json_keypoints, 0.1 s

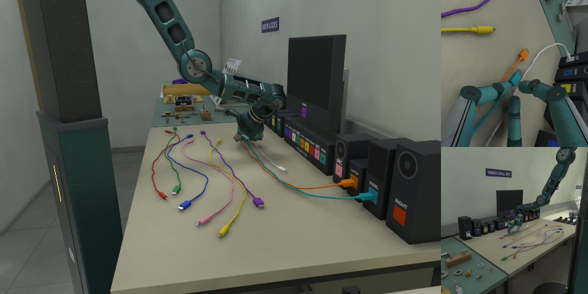R 476 4 884, 45 67 -59, 88 -24 40, 16, tips 0 -16 152, 14 8 153, -15 9 152. Base. Camera -306 -849 1210, 58 75 -30, 79 -62 -3
{"arm": {"points": [421.8, -76.4, 955.4, 459.9, 8.2, 877.2, 491.7, -0.3, 891.7], "thumb": [0.0, -15.8, 152.5], "index": [13.7, 7.9, 152.6], "middle": [-14.9, 8.6, 152.3]}, "base": [0.0, 0.0, 0.000]}

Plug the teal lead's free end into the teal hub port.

{"arm": {"points": [426.7, -69.4, 944.8, 467.0, 14.5, 867.5, 494.5, 7.1, 880.1], "thumb": [0.0, -13.3, 151.5], "index": [9.7, 5.4, 150.6], "middle": [-11.9, 7.1, 150.9]}, "base": [0.1, 0.0, -0.001]}
